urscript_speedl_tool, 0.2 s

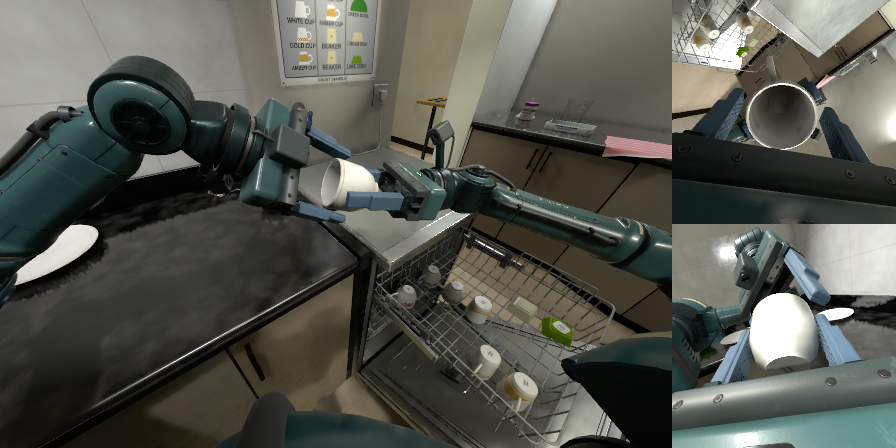R 17 149 287, -97 -15 -21, -22 2 98, 67. L 2 146 287, 76 53 37, 9 -65 75, 86. Base. Head -14 37. Camera 1226, 0 60 80, 100 0 0

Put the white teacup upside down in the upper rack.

speedl(in_tool([0.000, 0.000, 0.000, 0.00, 0.00, 0.00]), a=5) # right
rq_move(112) # right
speedl(in_tool([0.000, 0.000, 0.000, 0.00, 0.00, 0.00]), a=5) # left
rq_move(55) # left
set_base([-0.013, -0.005, 0.02])
set_head([0.00, 0.00])
